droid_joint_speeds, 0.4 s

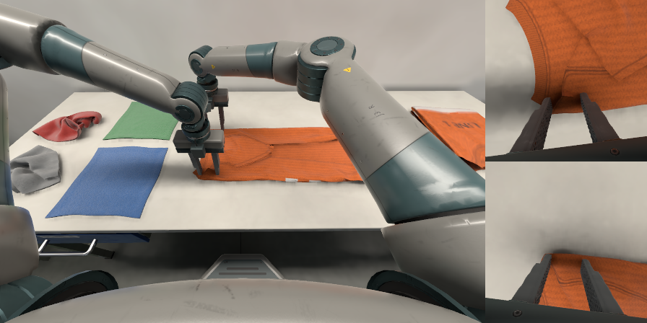R joints 98 -5 -105 62 -76 80 -115, 669 118 829, 0 0 -100, -1 -100 0, 51. L joints 114 29 -118 130 97 -65 94, 448 118 829, 0 0 -100, 0 -100 0, 49. Torso joints 571. Base. Head 0 52. Camera 131 1 1289, 61 0 -79, 0 -100 0

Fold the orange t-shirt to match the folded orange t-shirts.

[-0.03, -0.01, -0.01, -0.03, -0.01, -0.01, -0.04, 0.61, -0.01, -0.02, -0.05, -0.01, -0.04, 0.04, 0.01, 0.62, 0.000, 0.000, 0.000, 0.000, 0.00, 0.00]
